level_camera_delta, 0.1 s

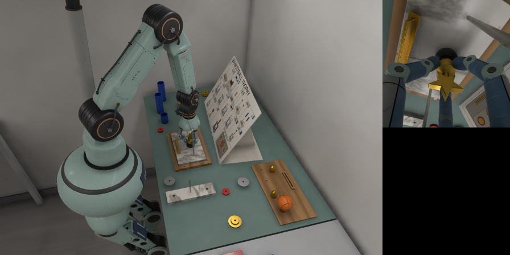R -45 951 982, 0 100 0, 99 0 14, 22, tips 0 -19 147, 16 10 146, -17 8 146. Base. Camera 1010, -3 66 75, 100 4 0

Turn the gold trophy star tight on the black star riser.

R501500500501456499505t500497500i504501500m498502500 B500500500
